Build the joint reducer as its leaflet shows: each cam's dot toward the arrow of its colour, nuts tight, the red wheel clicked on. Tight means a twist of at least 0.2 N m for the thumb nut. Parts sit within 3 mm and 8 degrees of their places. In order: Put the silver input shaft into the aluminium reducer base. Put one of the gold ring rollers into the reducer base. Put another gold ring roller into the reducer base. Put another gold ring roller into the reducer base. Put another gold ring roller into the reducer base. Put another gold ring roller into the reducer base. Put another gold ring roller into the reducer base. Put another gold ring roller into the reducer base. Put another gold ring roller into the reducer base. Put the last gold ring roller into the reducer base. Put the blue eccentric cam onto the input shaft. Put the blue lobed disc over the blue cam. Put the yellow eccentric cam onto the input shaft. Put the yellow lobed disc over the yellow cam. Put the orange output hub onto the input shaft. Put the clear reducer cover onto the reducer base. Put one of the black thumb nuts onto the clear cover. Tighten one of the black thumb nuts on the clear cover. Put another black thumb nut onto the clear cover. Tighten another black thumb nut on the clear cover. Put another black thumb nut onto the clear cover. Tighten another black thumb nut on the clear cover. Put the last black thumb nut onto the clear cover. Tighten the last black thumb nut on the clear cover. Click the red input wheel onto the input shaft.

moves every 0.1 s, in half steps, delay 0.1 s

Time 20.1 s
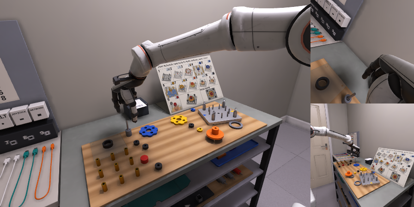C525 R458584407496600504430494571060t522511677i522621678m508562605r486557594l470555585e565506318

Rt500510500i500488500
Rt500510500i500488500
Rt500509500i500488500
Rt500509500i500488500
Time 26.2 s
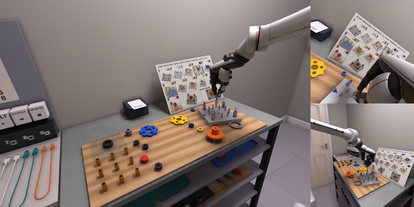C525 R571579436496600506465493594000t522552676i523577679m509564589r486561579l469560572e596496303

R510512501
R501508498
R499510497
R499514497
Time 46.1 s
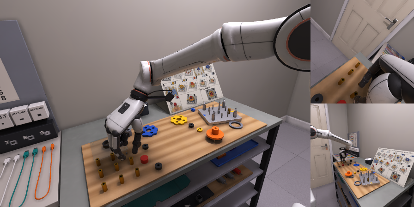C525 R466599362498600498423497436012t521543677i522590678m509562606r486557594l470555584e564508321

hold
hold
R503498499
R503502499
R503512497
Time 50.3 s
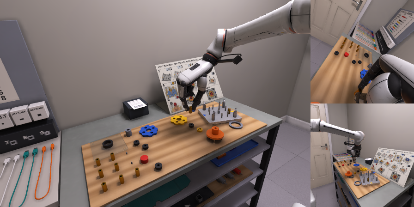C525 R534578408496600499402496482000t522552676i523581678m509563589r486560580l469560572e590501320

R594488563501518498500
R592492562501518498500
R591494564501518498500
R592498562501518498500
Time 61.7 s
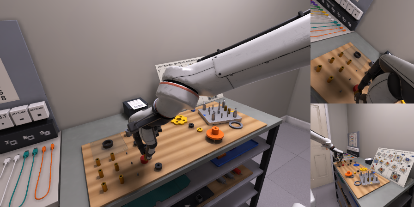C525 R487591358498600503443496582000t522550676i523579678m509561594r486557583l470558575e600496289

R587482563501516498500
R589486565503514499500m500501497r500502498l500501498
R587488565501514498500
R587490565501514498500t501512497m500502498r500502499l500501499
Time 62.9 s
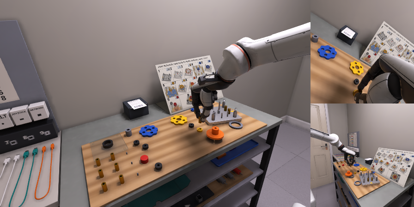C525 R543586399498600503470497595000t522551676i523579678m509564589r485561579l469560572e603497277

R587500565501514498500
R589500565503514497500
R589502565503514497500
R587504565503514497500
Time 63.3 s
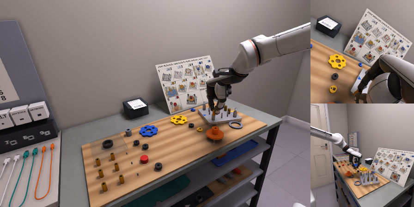C525 R562586413498600503480497598000t522551676i523579678m509564589r485561579l469560572e598496283

R583508562501514498500
R572512552501514498500
R560516544503512497500
R541522530503508497500
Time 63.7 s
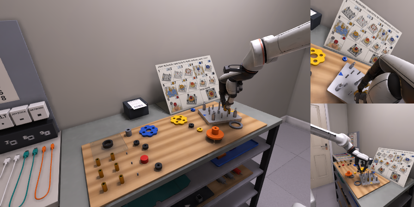C525 R578588425499600502489498599000t522551676i523579678m509564589r485561579l469560572e596496292

R526522518
hold
R502502501
hold
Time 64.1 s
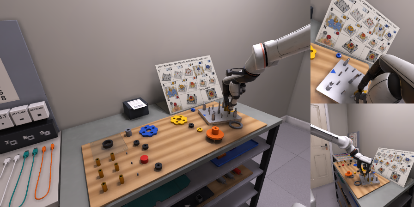C525 R581591427500600503491497600000t522551676i523579678m509564589r485561579l469560572e596496295

hold
Rt502512497i501489497
hold
R498500499
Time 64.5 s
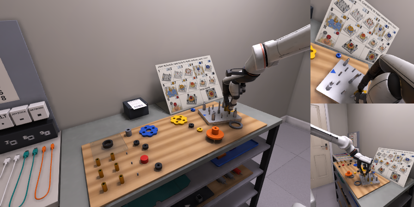C525 R581591427500600503491497600000t522551676i523580678m509564589r485561579l469560572e596496295

R496500499
hold
R501498498
hold
hold
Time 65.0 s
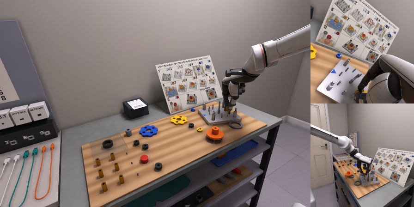C525 R581592427500600503491497600000t522551676i523580679m509564589r485561579l469560572e596496295

R501502498504500501500
R503506497506500502500
R503510497
R501510498
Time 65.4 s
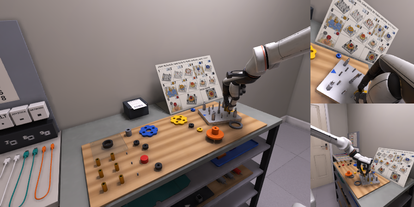C525 R581593427499600506491494599000t522551676i523580679m509564589r485561579l469560572e596496294

R501512498
R501510498
R500510500
R500510500
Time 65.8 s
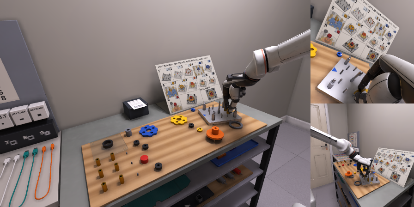C525 R581595427499600506491494599000t523551676i523580679m509564589r485561579l469560572e596496295

R501510498
R501510498
R501510498
R500510500
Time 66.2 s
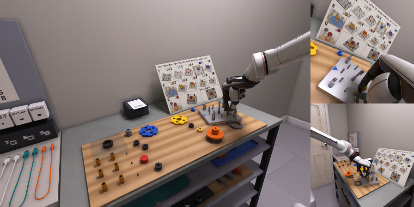C525 R581598427499600506491494599000t523551676i523580679m509564589r485561579l469560572e596496296

R500510500
R501510498
hold
Rt500510496
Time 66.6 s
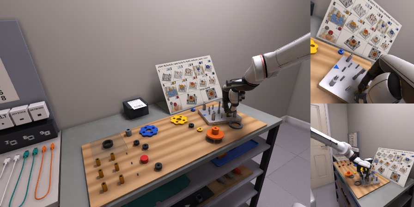C525 R581600427499600506491494599000t522551676i523580679m509564589r485561579l469560572e596496296

hold
R500500500
hold
Rt500509497i502489496
Rt500504499i501495498
Rt501500500i500501500
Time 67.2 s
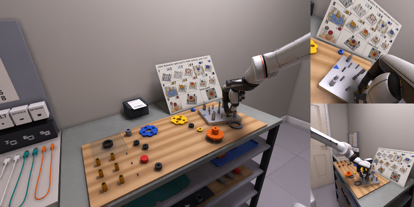C525 R581600427499600506491494599000t522550676i523580678m509564589r485561579l469560572e596496296

Rt500499500i500502500
R501498498t500499500i500502500
R501484498t500498500i500502500
R500464500t500496500i499504500
R491444495500498500500t499493500i498509500m500497505r501497504l501498505
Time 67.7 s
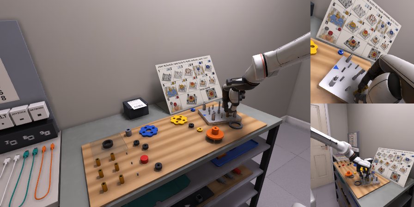C525 R581596427499600506491494599005t522548676i523583678m509564589r485561579l469560572e596496295

R474436488500496500500t499495501i498507500m500496507r500498505l500498504
R448442478500494500500i499505500m500500508r500497509l501497508
R425454466498490499500i500501500m500500505r500499506l500499504
R408472459498488499500m500500504r500499503
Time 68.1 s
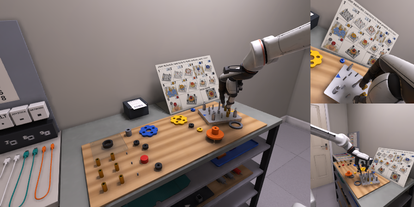C525 R570584422499600506486494599013t521542677i521591678m510562597r486558588l469556580e597496288

R402482457498490499500m499500503r500500503l501500502
R401492456497490501500m499500503r500500503
R399498456497490501500m499500503l501500502
R401502456499490502500m500500503r500500503l500500502
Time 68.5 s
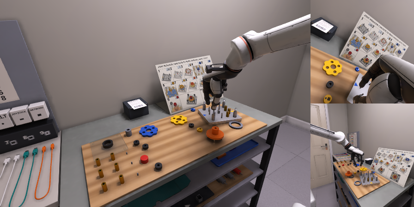C525 R549582413500600505479495598012t521543677i522591678m509561601r486558591l469556582e599496285

R401502454499490502500m500500503l500500502
R399504454497490501500m500500503r500499502
R401506456497490501500m500501503l501499501
R401510456497490503500l501499501
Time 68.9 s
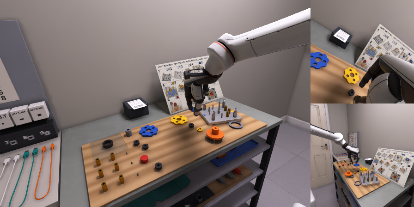C525 R527583403500600505472495596012t521543677i522591678m509561604r486557593l469556584e599496287

R399510456499490504500
R401510456499492502500
R402512457497492501500
R401512456497490503500
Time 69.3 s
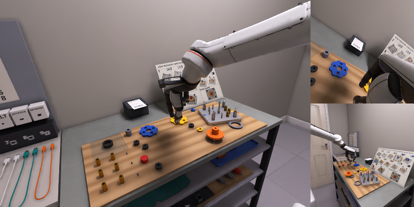C525 R505585394500600505466495594013t521543677i522591678m509561605r486557594l470555584e594496293

R402512457497490503500
R402512457499490502500
R402512457499490502500
R402514457499490502500
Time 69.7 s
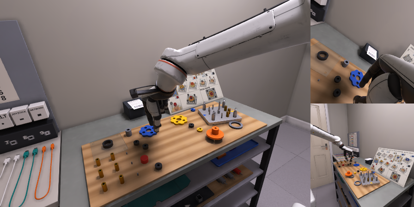C525 R483588384500600504460496591013t521543677i522591678m509562605r486557594l470555584e585497299

R404514458499492502500
R404516458499492504500
R402518457499490504500
R413518462499490502500
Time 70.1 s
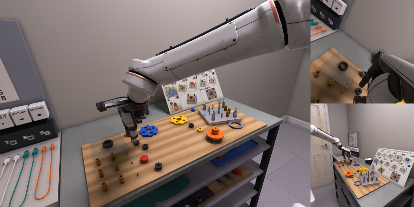C525 R462592375499600504454496589013t521543677i522591678m509562605r486557594l470555584e572500303

R425520466499490502500
R445524474
R465528485
R483520493499498504500
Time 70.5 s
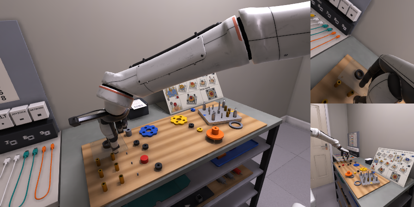C525 R449597369500600504450497587013t521543677i522591678m509562605r486557594l470555584e562503304

R496506499
hold
hold
hold
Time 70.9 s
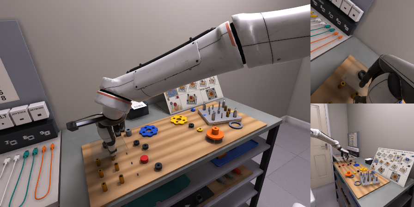C525 R448599369498600503449496586013t521543677i522591678m509562605r486557594l470555584e562504305

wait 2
R506496500
hold
R504496501
hold
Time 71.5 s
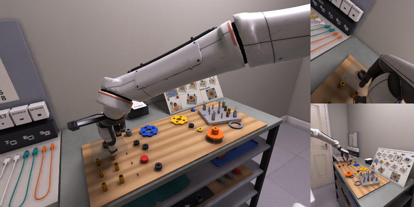C525 R448598369498600503450496586013t521543677i522591678m509562605r486557594l470555584e562503305

hold
R503506499
R503516499
R504520501
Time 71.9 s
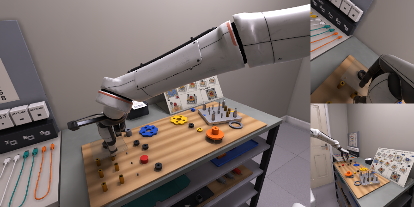C525 R448599369498600503450496586013t521543677i522591678m509562605r486557594l470555584e562504305

R504520501
R503516499
R503510499
R502502501500500500500
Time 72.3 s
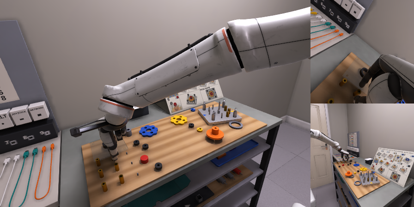C525 R448604369498600503449496586013t521543677i522591678m509562605r486557594l470555584e561504305

hold
hold
hold
Rt500506500i500494500
hold
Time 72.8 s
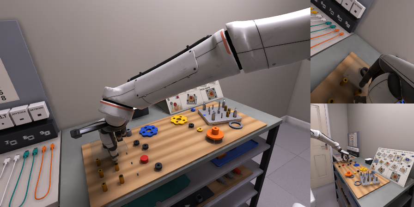C525 R448604369499600503449497586011t521543677i522590679m509562605r486557594l470555584e561504305

Rt500506500i501493500
Rt500506500i501493500
Rt500506500i501494500
Rt500501500i501493500
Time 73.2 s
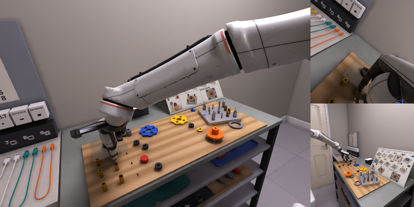C525 R448604369498600503449497586001t521550678i523582679m509562605r486557594l470555584e561504305

Rt500504498i500495498
Rt501509497i501491497m500500497r500501497l500501498
Rt502516495i502489495m500499495r500500496l501501496
Ri502488496r500500496
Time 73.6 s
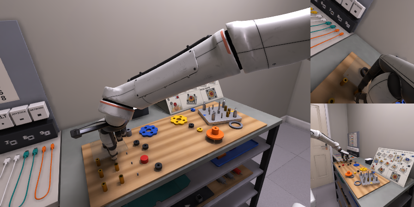C525 R448604369499600503449497586000t522551677i523580678m509562603r486557591l470556582e561504305

R503490499t501515496i502487496m500500495r500500496l501501496
R504476499m500500495r500500496l501501497
R511460505500502500500r500501496l500501497
R525450514500504500500t501513496i502486495m500500496r500501496l500501497
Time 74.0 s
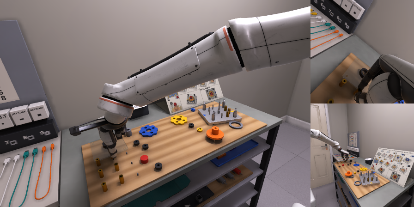C525 R449600370499600503450496587000t522552677i523581679m509561597r486557586l470557578e562504305

R548448528500508500500m500500496r500501496l500501497
R573454542500510500500
R585464550498512499500m500500496r499501496l500501497
R590468553498512499500
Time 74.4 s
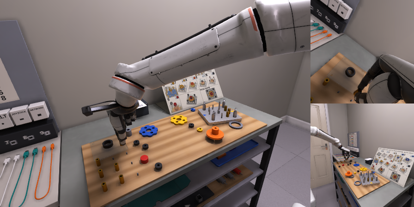C525 R463590378498600503456497590000t522551677i523580678m509562593r486558582l470558575e572500303

R591472556501512498500m500501497r499502497l500501498
R595476557501512498500
R595478557501510498500m500502498r500502499
R594478555501510498500
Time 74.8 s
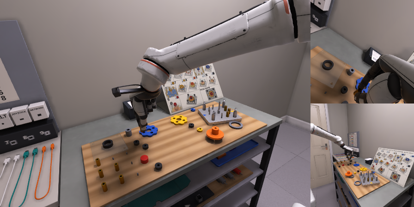C525 R482585390498600503464497593000t522551677i523580678m509563590r486560580l469560573e582497301

R593478556501510498500
R593480556501510498500
R593482556501510498500
R594484555501510498500
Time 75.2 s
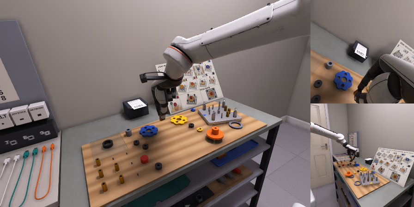C525 R503581402498600503471497596000t522551677i523580678m509564589r486560580l469560573e589496298

R593484556501510498500
R593482556501512498500
R591484556501510498500
R593486556503510499500
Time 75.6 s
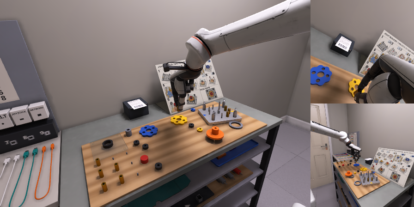C525 R523578415499600502478498598000t522551677i523580678m509564589r486560580l469560573e592496297

R595488557503510499500
R593490556501510498500
R591492556501512498500
R595496557501512496500
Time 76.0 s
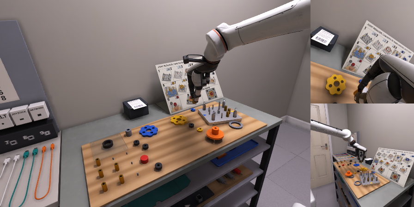C525 R543576427499600502486498599000t522551677i523580678m509564589r486560580l469560573e593496299

R595500557503510499500
R591504556503510499500
R593510556503512499500
R592522554501512498500
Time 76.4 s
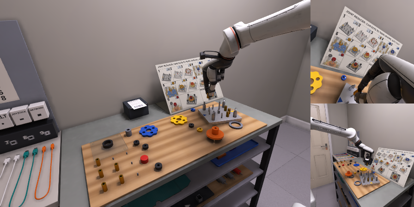C525 R564577440499600503493497600000t522551677i523580678m509564589r486560580l469560573e593497305

R580536546501510498500
R560548536503508499500
R538550525
R519548512
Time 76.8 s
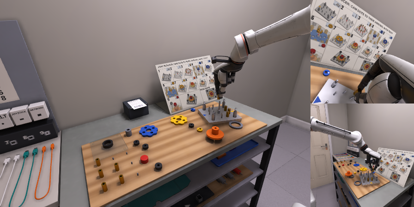C525 R578586448499600502499498600000t522551677i523580678m509564589r486560580l469560573e594498313

R508536502
R501516498503502499500
hold
R499498497501500498500
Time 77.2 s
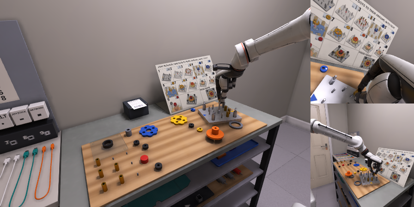C525 R579591449499600503500497600000t522551677i523580678m509564589r486560580l469560573e594499315

hold
hold
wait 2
R497498497
hold
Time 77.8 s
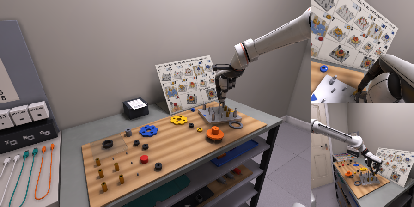C525 R579592449500600503499497600000t522551677i523580678m509564589r486560580l469560573e594499315

hold
hold
R501500498501500503500
R503504497503500503500
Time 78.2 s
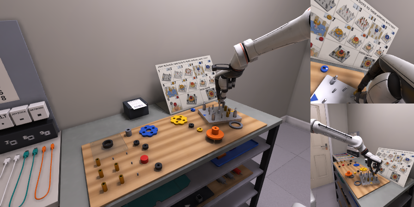C525 R578592448500600503499497600000t522551677i523580678m509564589r486560580l469560573e594499315

R505508497503500503500
R503510499
R501510498
R501510498t501512496i502490496
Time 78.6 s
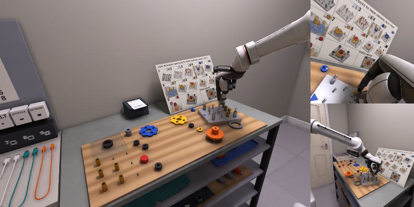C525 R579594448498600505499495600000t522551677i523580678m509564589r486560580l469560573e594499314

R501510498t500508498i501493498
R501510498t501507498i501494498m500500501
R501510498m500499502r500500501l501499501
R501510498r500500502l501499502
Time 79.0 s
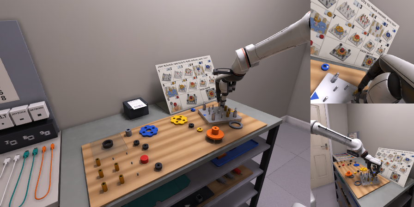C525 R579596448498600505499495600000t521551677i523581679m509564590r486560580l469560573e594499315

R501510498m500499502
R501508498
R500510500
R500510500
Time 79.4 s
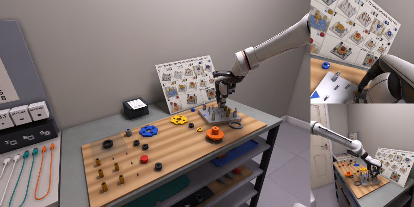C525 R579599448498600505499495600000t522551677i523581678m509563592r486560582l469559574e594499316

R501508498
R501500498502500501500
hold
hold
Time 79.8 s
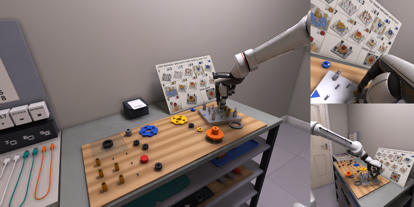C525 R579600448498600505499495600000t522551677i523581678m509563592r486560582l469559574e594499316

Rt500504499i501496499
R501498498t500501500i500499500
Rt500499500i500501500
R501494498t500499500i500501500
R501478498t500498500i500502500
R499456497t500497500i499503500
R495438494t500494500i499507500m500500503r500499502l500499502
